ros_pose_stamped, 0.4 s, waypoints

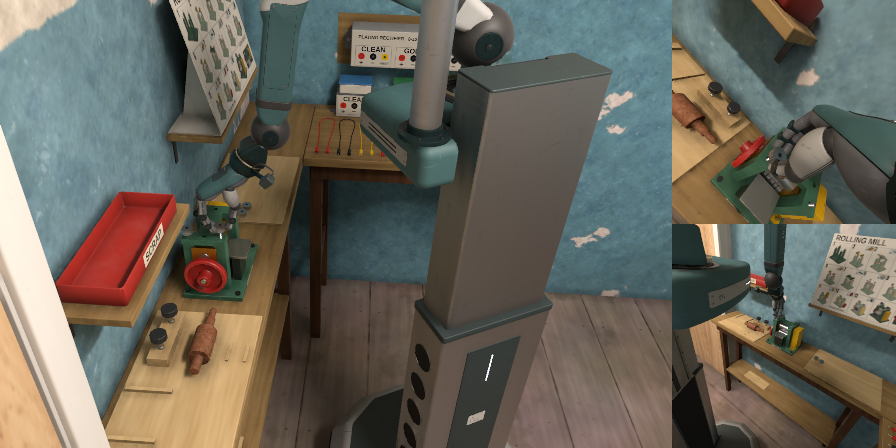R 200 474 184, 0 0 -100, 31 95 0, 17, tips 15 29 124, 24 60 126, 6 62 125. Base. Camera -790 652 890, 74 -33 -58, -39 -92 2
pose: {position: {x: 0.2004, y: 0.4742, z: 0.1840}, orientation: {x: 0.157, y: 0.988, z: 0.001, w: 0.001}}
gripper: {position: 0.0168}
thumb: {thumb_x: 0.0152, thumb_y: 0.0294, thumb_z: 0.1243}
index: {index_x: 0.0238, index_y: 0.0601, index_z: 0.1256}
middle: {middle_x: 0.0065, middle_y: 0.0622, middle_z: 0.1249}
base: {forward: 0.0000, left: 0.0000, turn_left: 0.000}

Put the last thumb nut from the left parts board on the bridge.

pose: {position: {x: 0.1987, y: 0.4746, z: 0.1800}, orientation: {x: 0.157, y: 0.988, z: 0.001, w: 0.002}}
gripper: {position: 0.0018}
thumb: {thumb_x: 0.0163, thumb_y: 0.0421, thumb_z: 0.1210}
index: {index_x: 0.0231, index_y: 0.0531, index_z: 0.1233}
middle: {middle_x: 0.0062, middle_y: 0.0562, middle_z: 0.1227}
